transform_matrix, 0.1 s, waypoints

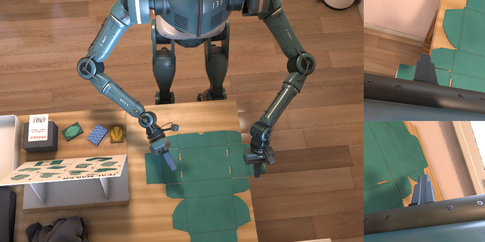R 604 -129 886, 86 41 -32, 41 -16 90, 0. L 643 205 829, 59 1 -81, 3 -100 1, 0. Base. Camera 965 -155 2323, -36 5 -93, 8 100 2
right matrix: -0.317 0.408 0.856 0.604 0.898 -0.160 0.409 -0.129 0.304 0.899 -0.316 0.886; gripper: 0.000
left matrix: 0.808 0.032 0.588 0.643 0.031 -0.999 0.012 0.205 0.588 0.009 -0.809 0.829; gripper: 0.000
base: 0.000 0.000 0.000

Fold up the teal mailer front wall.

right matrix: 0.063 0.534 0.843 0.630 0.807 -0.525 0.272 -0.145 0.588 0.663 -0.464 0.863
left matrix: 0.807 0.038 0.589 0.644 0.038 -0.999 0.013 0.205 0.589 0.012 -0.808 0.828
base: 0.000 0.001 0.000
